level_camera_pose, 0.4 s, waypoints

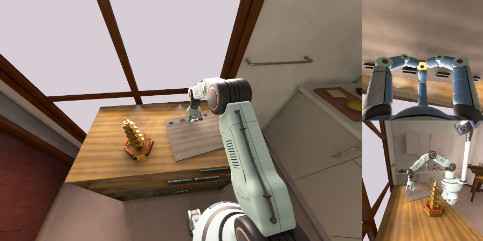R 85 688 574, 0 100 0, -100 0 7, 16, tips 0 -17 132, 14 8 131, -14 8 131. Base. Head -6 50. Camera 715, 0 77 64, 100 0 0
R521672393500600500400500507016t500500500i500500500m500500500 B500500500 E500500

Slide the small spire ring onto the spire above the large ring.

R499648381500600500400500507002t500504498i494496496m507496496
